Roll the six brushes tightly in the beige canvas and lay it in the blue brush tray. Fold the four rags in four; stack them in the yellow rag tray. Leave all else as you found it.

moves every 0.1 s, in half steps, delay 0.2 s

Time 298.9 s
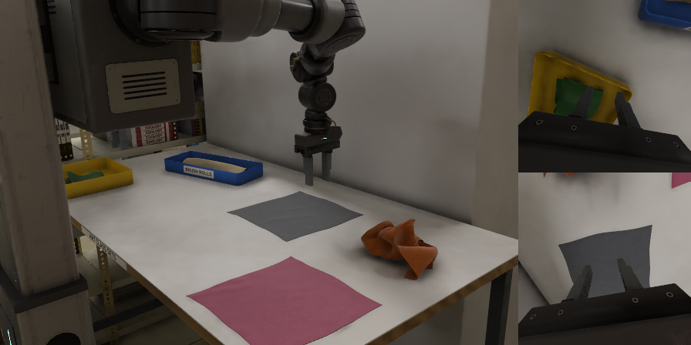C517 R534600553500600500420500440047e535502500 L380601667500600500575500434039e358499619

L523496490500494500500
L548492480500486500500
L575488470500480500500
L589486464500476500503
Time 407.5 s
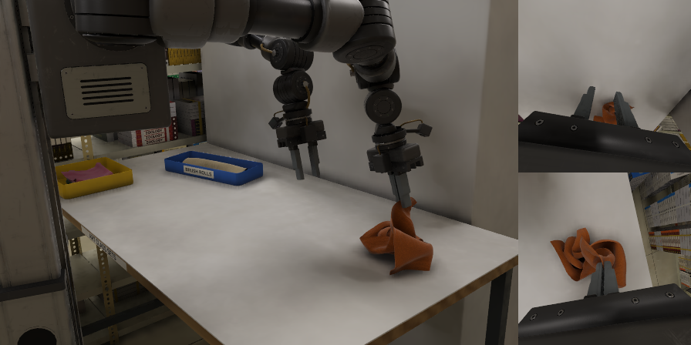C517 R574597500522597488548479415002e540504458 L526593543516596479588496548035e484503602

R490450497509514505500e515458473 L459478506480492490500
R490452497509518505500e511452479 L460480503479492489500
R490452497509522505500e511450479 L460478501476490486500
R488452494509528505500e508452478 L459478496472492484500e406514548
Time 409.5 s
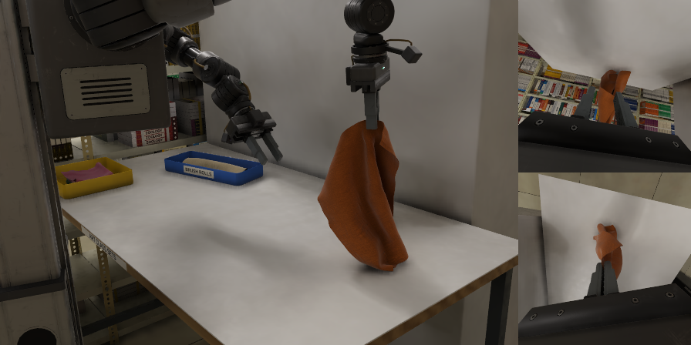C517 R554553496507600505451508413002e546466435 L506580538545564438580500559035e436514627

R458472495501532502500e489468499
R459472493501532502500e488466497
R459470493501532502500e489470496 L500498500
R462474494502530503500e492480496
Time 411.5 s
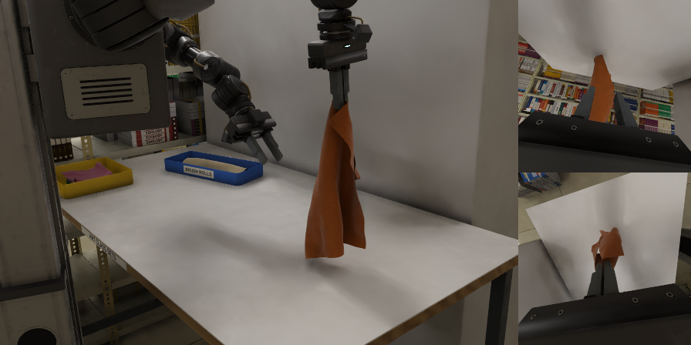C517 R539543494507600506420509441002e542455433 L506580538545564438580500559035e436514627

hold
hold
hold
hold
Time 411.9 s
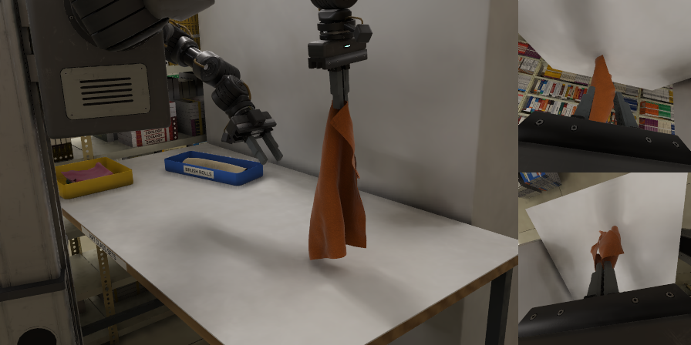C517 R539543494507600506420509441002e542455433 L506580538545564438580500559035e436514627

hold
hold
hold
hold
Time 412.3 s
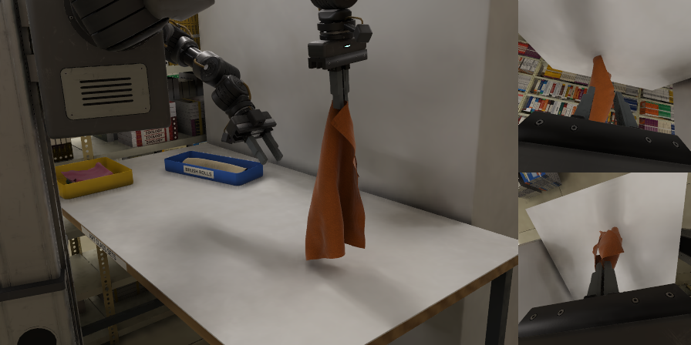C517 R539543494507600506420509441002e542455433 L506580538545564438580500559035e436514627

hold
hold
hold
hold
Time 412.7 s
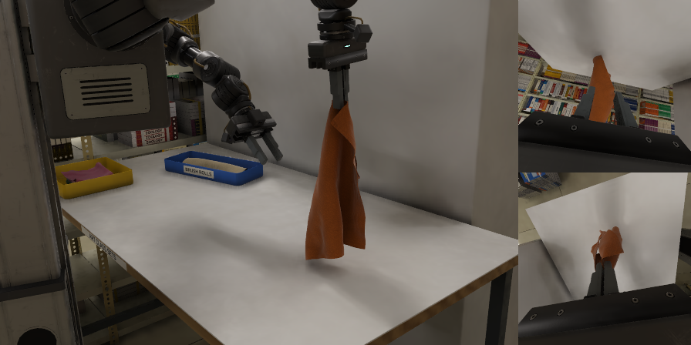C517 R539543494507600506420509441002e542455433 L506580538545564438580500559035e436514627

hold
hold
hold
hold
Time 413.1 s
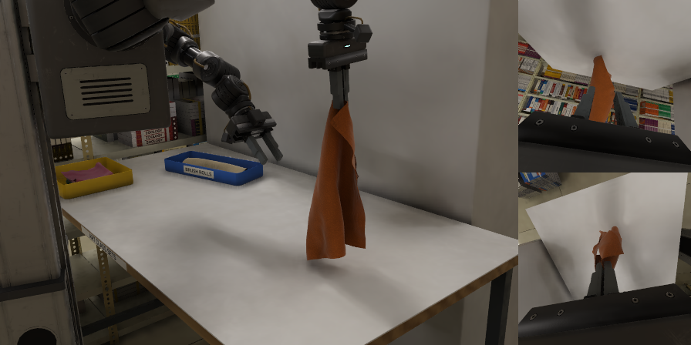C517 R539543494507600506420509441002e542455433 L506580538545564438580500559035e436514627

hold
hold
hold
hold
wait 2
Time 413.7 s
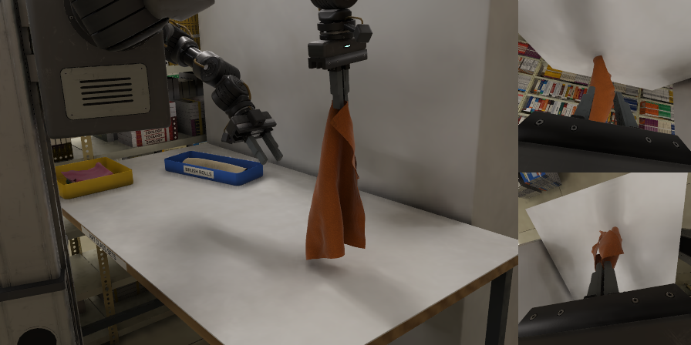C517 R539543494507600506420509441002e542455433 L506580538545564438580500559035e436514627

R503498500498498497500
R508496501495494491500e486480518
R512496503493488485500e477466526
R515494503492486483500e475466530
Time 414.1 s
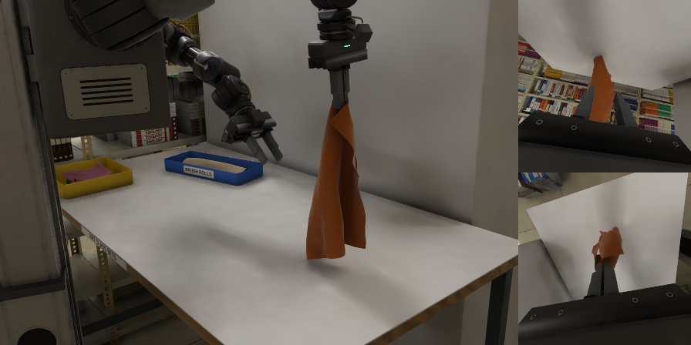C517 R539543494508600505421509440002e542454433 L506580538545564438580500559035e436514627

R517494502491484482500
R520492502491484482500
R518494501491484482500
R520494502491486482500
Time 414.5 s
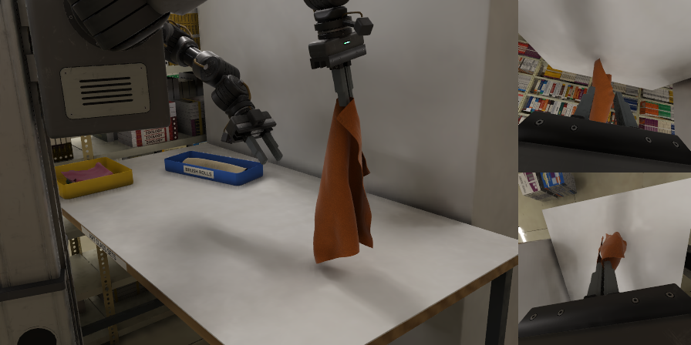C517 R542542495519598501428514432002e538449439 L506580538545564438580500559035e436514627

R518494501491486482500
R517494502491484482500
R517494502491484482500e474476525
R518494501491484482500e466470529
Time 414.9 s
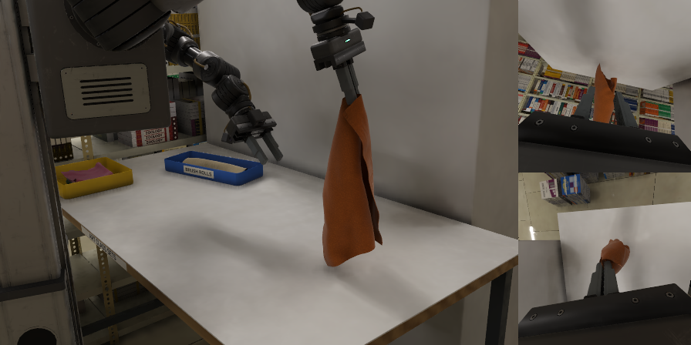C517 R546540495531595497438518424002e534446444 L506580538545564438580500559035e436514627

R520492502492484481500e468474527
R518492504491484482500e478486524
R518494504491484482500e484492522
R520494502491484482500e484494522
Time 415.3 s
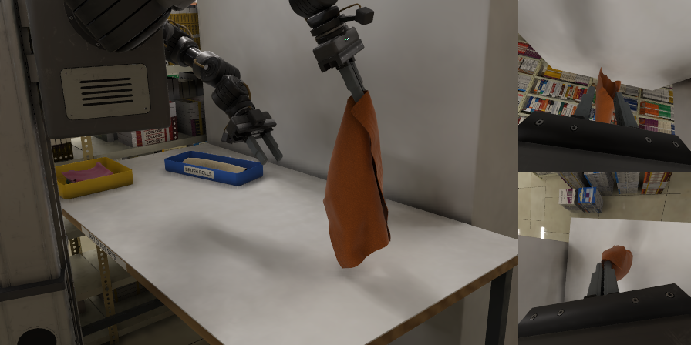C517 R549539496543590496449520416002e529442449 L506580538545564438580500559035e436514627

R518494501491484482500
R517492502491484482500
R518494501491484482500
R517494502491484482500
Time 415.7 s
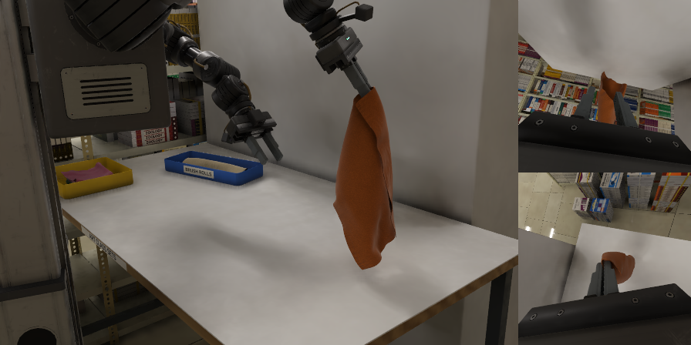C517 R553538496554584495461520410002e526441454 L506580538545564438580500559035e436514627

R518494501491484482500
R518494501492484481500
R520494502492484481500
R517494502491484482500
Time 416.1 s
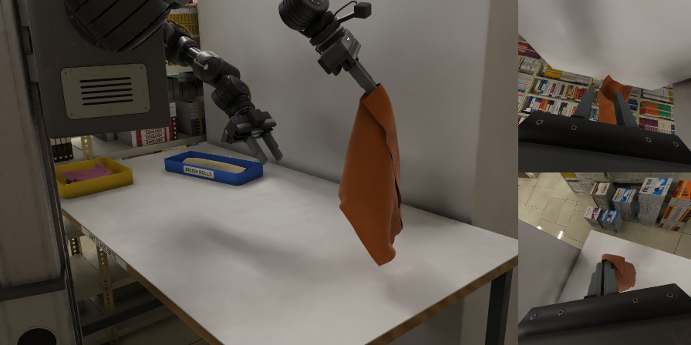C517 R557537497566575497475518405002e523441459 L506580538545564438580500559035e436514627

R517494502491484482500
R517492502492484483500
R520492502492484483500
R518494501491486482500
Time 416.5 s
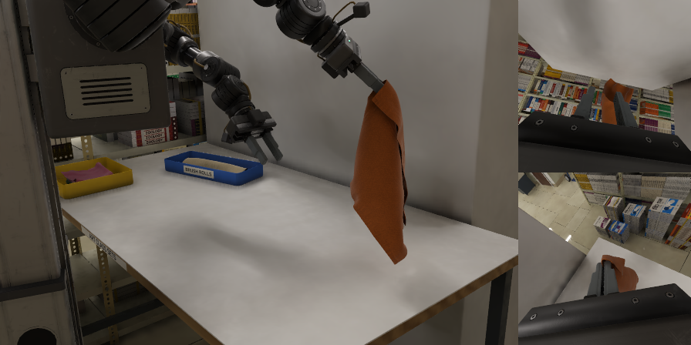C517 R560536497574568500486516402002e521441461 L506580538545564438580500559035e436514627

R518494501491484482500
R517494502491484482500
R518494504491484482500
R517494502491484482500e500514513
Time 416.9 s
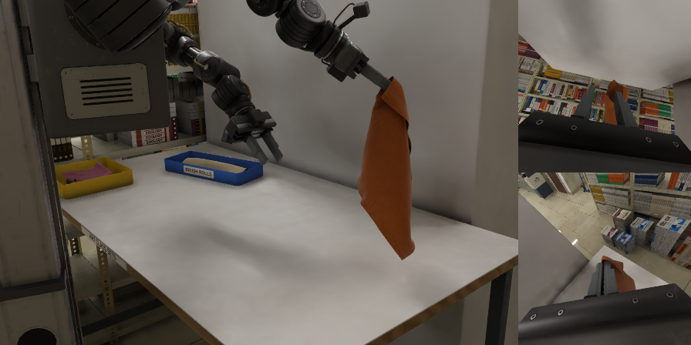C517 R564534497581559504498510401002e520443465 L506580538545564438580500559035e436514627

R518494501491484482500e503516510
R518494501491486482500
R514496502493488485500
R510496503496490488500
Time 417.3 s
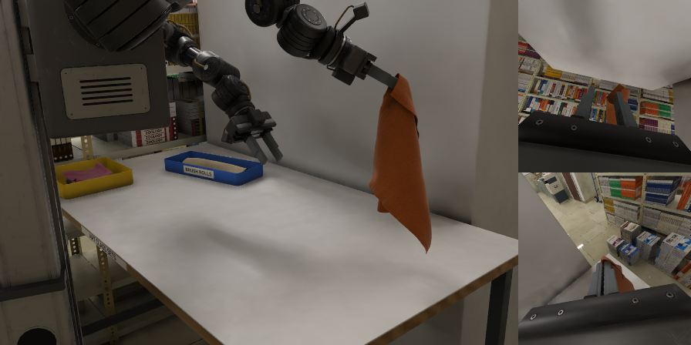C517 R568533498587549510509504401002e520445467 L506580538545564438580500559035e436514627

hold
hold
hold
hold
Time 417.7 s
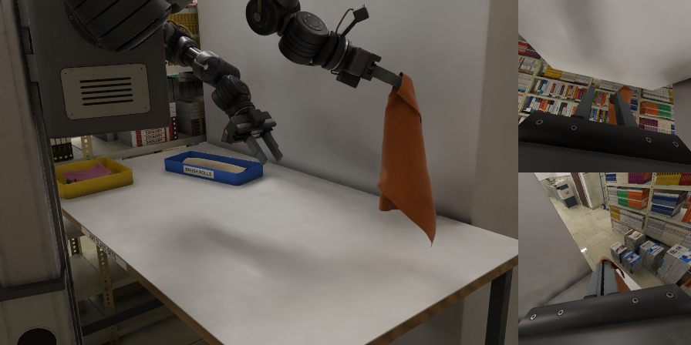C517 R569533499589543514515500401002e519447469 L506580538545564438580500559035e436514627

hold
hold
hold
hold
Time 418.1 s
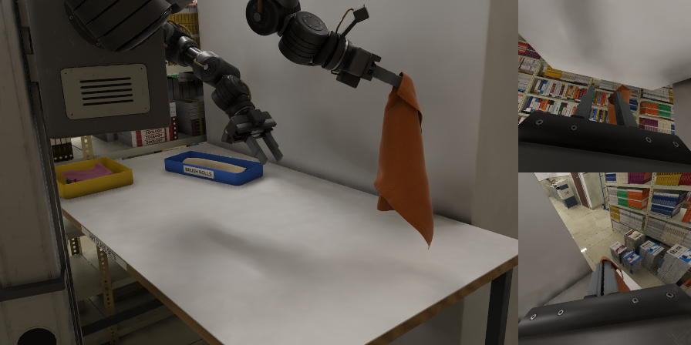C517 R569533498589543514515500401002e519447469 L506580538545564438580500559035e436514627

hold
hold
hold
hold
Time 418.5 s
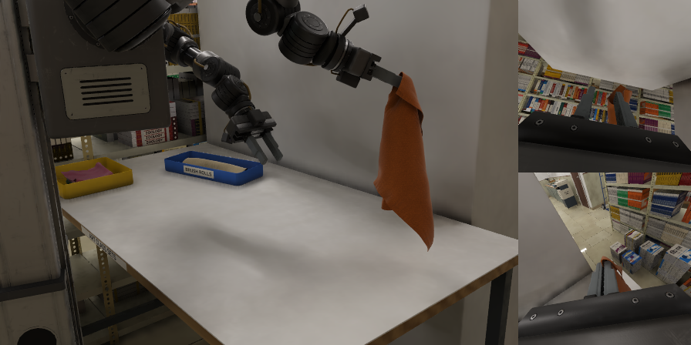C517 R569533498589543514515500401002e519447469 L506580538545564438580500559035e436514627

hold
hold
hold
hold
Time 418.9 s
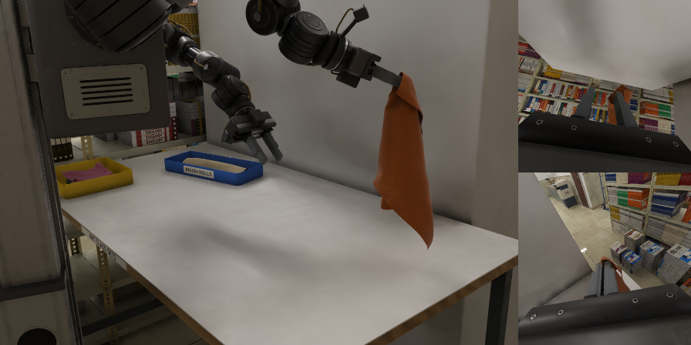C517 R569533498589543514515500401002e519447469 L506580538545564438580500559035e436514627

hold
hold
hold
hold
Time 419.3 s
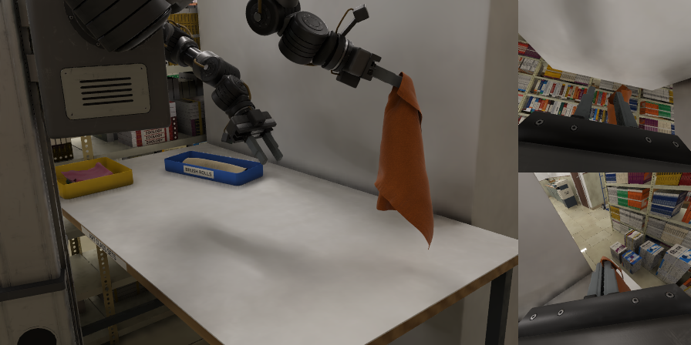C517 R569533498589543514515500401002e519447469 L506580538545564438580500559035e436514627

hold
hold
hold
hold
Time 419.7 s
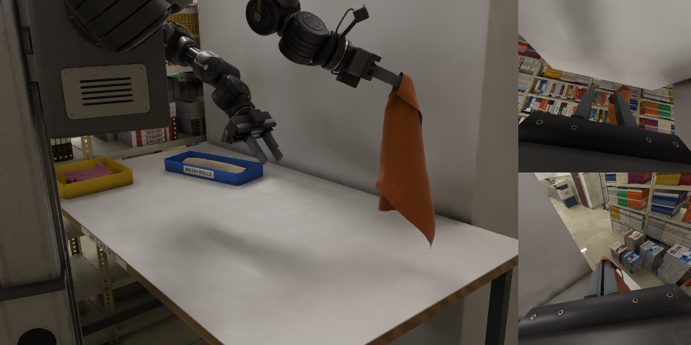C517 R569533498589543514515500401002e519447469 L506580538545564438580500559035e436514627

hold
hold
hold
hold
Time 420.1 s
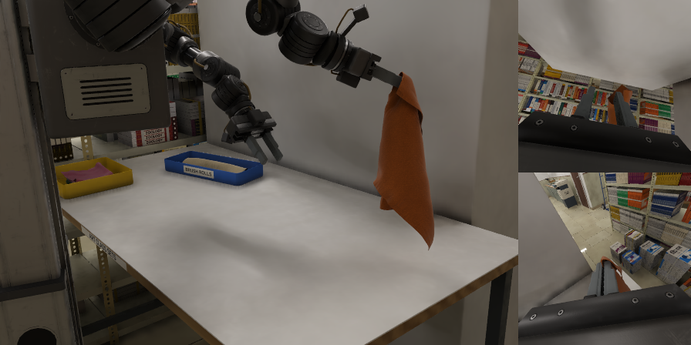C517 R569533498589543514515500401002e519447469 L506580538545564438580500559035e436514627

hold
hold
R497498500500494500500 L500500500499500498503
R494498502500486500500 L501502502498500497505
R490500503500480500500 L502502506495500496500
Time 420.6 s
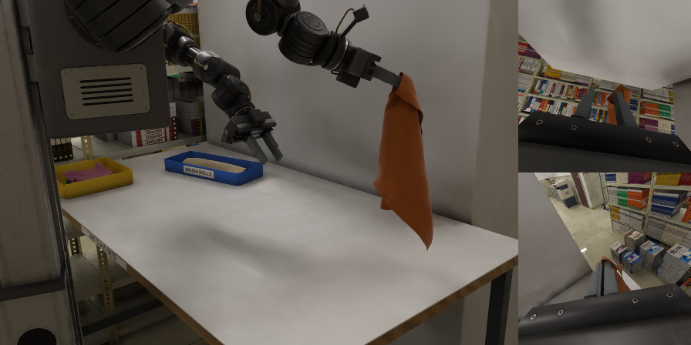C517 R569533498589543514515500401002e519447469 L506580538545564438581500559035e436514627

R486500505500474500500 L503502508494500495503
R485500507500472500500 L503502508492500493500
R485498507500472500500 L504504505492500493503
R485500507498472501500e540500444 L504502505492500493500
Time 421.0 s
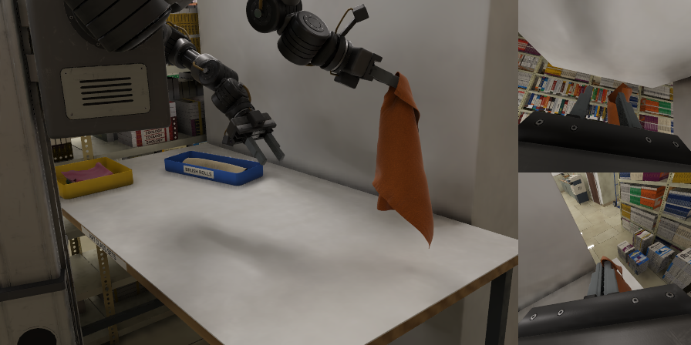C517 R567533500586543526529500404002e521446466 L506581540547561436581500559043e434515627

R485502507498470501500e557510423 L504502505494500495503
R486502505500470500500e563518411 L504502505494500495500
R486500505503470500500e565526394 L504504505491500495503
R484500505501472502500e566534380 L505504506491498495500
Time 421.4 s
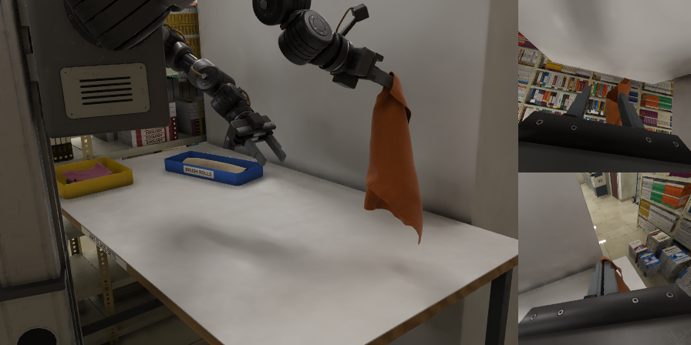C517 R564533501579544542547499412002e528446455 L507581541549555433581500559049e432516627

R482500506501472502500e564544367 L502504506492500493504
R479500506500470500500 L502502506492500493500
R479500506500470500500 L502504506492500493503
R479498506500470500500 L504502505494500495500
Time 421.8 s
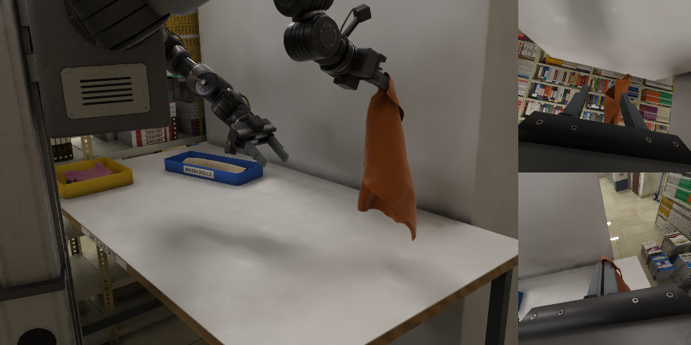C517 R561533502569544557564500423002e543454428 L508582542552549430581500559056e429518627

R479498506503470500500 L504502505494500495500
R479498506503468500500 L502502506494500495500
R481498505502468499500 L501502504495500496500
R481496505500470500500
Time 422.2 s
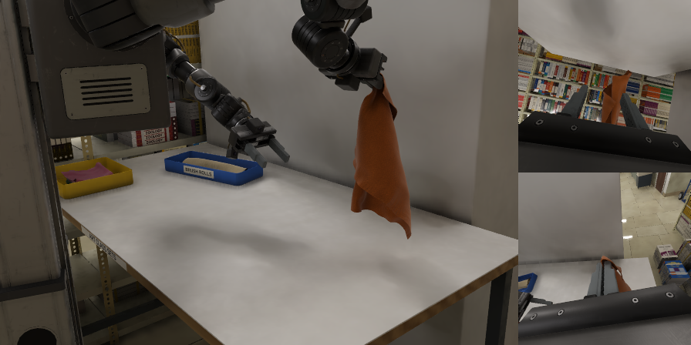C517 R558533503559544568576500435002e548465410 L508583543553544428581500559059e428519627

R481498505501470502500
R479498506501470502500
R481500505502470499500
R481498505502470499500e494514469
